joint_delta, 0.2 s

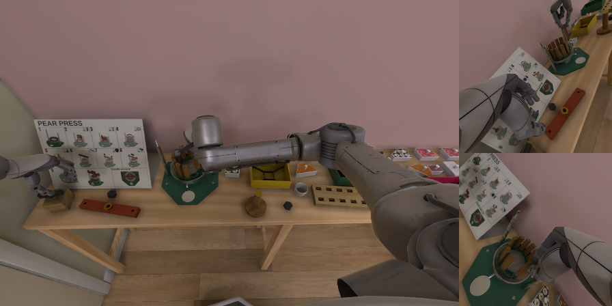R joints 55 35 -72 111 23 -78 76, 634 -24 1049, 6 0 -100, 98 21 6, 0, tips 17 39 134, 17 60 135, 7 48 68, -11 46 60. L joints 53 84 -73 108 94 -31 -13, 607 402 1056, 0 0 -100, -72 70 0, 48, tips 13 -18 134, 24 -83 136, 6 -83 135, -11 -84 131. Torso joints 901. Base. Head -15 48. Camera 133 -18 1598, 64 -18 -75, -26 -97 0

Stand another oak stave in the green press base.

R486470485449469538496501t503533484i507467482m500500500r500500500 L500500500502498501503501t500500500m500500500r500499500 B500500500 E501500
